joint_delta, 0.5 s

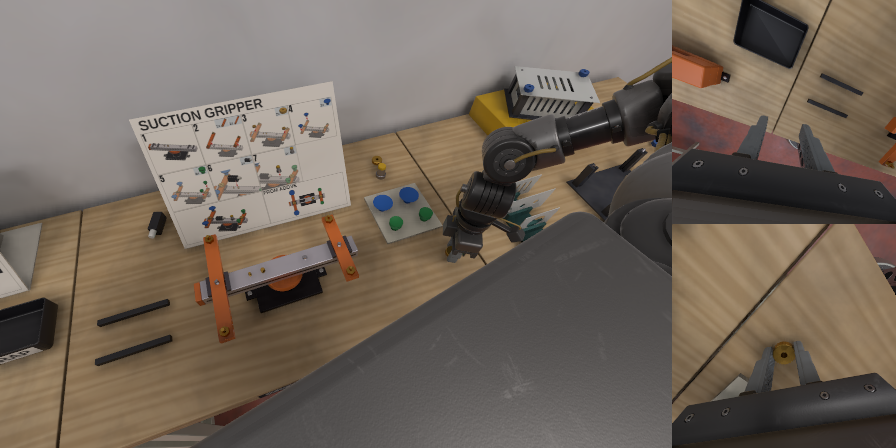R joints 79 75 -123 121 -52 -23 -99, 294 -458 874, 0 0 -100, -74 67 0, 28. L joints 118 52 -127 116 -69 9 -31, 460 380 1078, 0 0 -100, -2 -100 0, 44. Torso joints 852. Base. Head -30 56. Camera 112 -36 1536, 48 -28 -83, -50 -86 0

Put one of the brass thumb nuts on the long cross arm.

R541514521545433512531472 L500501500500500500499500 B500500500 E501500
